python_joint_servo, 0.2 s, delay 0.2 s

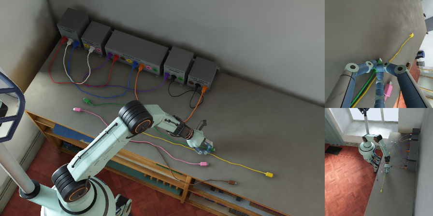R joints 33 50 98 79 -33 27, 423 -473 844, 7 -74 -67, -84 -41 36, 5, tips 0 -13 146, 1 1 140, -13 11 146. Torso joints 286. Base. Camera -206 -454 2512, 41 15 -90, 36 -93 0
arm.servo_j([0.580, 0.875, 1.714, 1.372, -0.573, 0.469])
arm.gripper.move(0.005)
arm.move_thumb(0.000, -0.013, 0.146)
arm.move_index(0.001, 0.001, 0.140)
arm.move_middle(-0.013, 0.011, 0.146)
torso.move(0.286)
base.move(0.000, 0.000, 0.000)

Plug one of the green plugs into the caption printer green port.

arm.servo_j([0.578, 0.753, 1.818, 1.218, -0.519, 0.507])
arm.move_thumb(0.000, 0.006, 0.135)
arm.move_index(-0.010, -0.006, 0.132)
arm.move_middle(0.012, -0.007, 0.128)
